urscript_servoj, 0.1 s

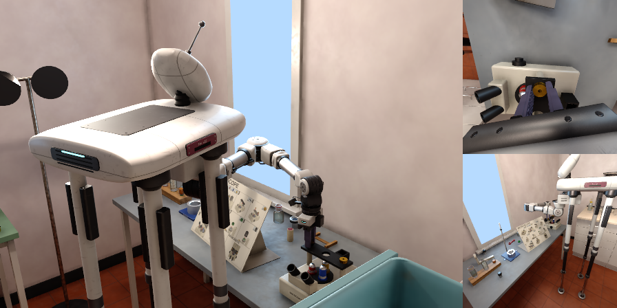R joints -3 94 93 127 89 85 147, 431 -336 164, 0 0 -100, 100 -1 0, 25. Torso joints 673. Base. Camera -938 -944 1026, 78 53 -33, 56 -83 -3
servoj([-0.0482, 1.6427, 1.6262, 2.2090, 1.5449, 1.4837, 2.5660])
rq_move(198)
set_torso([0.673])
set_base([0.000, 0.000, 0.0000])

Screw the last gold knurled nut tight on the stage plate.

servoj([-0.0482, 1.6427, 1.6262, 2.2089, 1.5449, 1.4837, 2.6092])
rq_move(220)
